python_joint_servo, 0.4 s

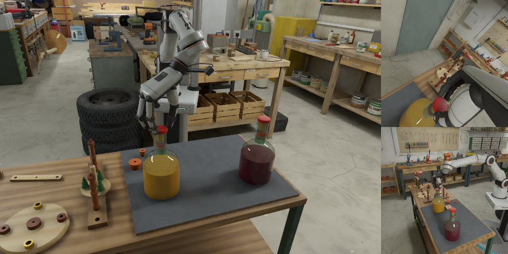R joints -17 37 62 -62 81 54, 795 98 288, 2 -4 -100, 65 -76 4, 39, tips 21 26 177, 35 84 179, 9 87 178, -14 60 81, -31 59 73. Torso joints 507. Base. Camera 1564 261 690, -89 -6 -46, -9 100 3
arm.servo_j([-0.301, 0.652, 1.087, -1.090, 1.419, 0.951])
arm.gripper.move(0.039)
arm.move_thumb(0.021, 0.026, 0.177)
arm.move_index(0.035, 0.084, 0.179)
arm.move_middle(0.009, 0.087, 0.178)
arm.move_ring(-0.014, 0.060, 0.081)
arm.move_little(-0.031, 0.059, 0.073)
torso.move(0.507)
base.move(0.000, 0.000, 0.000)

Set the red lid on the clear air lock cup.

arm.servo_j([-0.289, 0.641, 1.104, -1.053, 1.389, 0.958])
arm.gripper.move(0.038)
arm.move_thumb(0.021, 0.025, 0.177)
arm.move_index(0.034, 0.086, 0.179)
arm.move_middle(0.009, 0.088, 0.178)
arm.move_ring(-0.014, 0.061, 0.081)
arm.move_little(-0.030, 0.059, 0.073)
